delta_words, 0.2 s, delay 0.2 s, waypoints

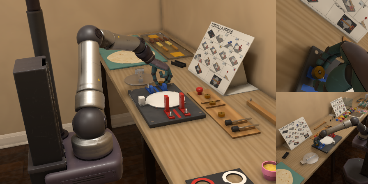R 74 635 1625, -1 100 -1, 99 1 16, 29, tips 13 24 124, 24 69 125, 7 68 125, -9 40 60, -21 40 55. Base. Camera 682, -3 39 92, 100 7 0

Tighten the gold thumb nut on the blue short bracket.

R away 1 ccw 47 close 8t502505500i499495500m500496500r499500506l500499504 B500500500
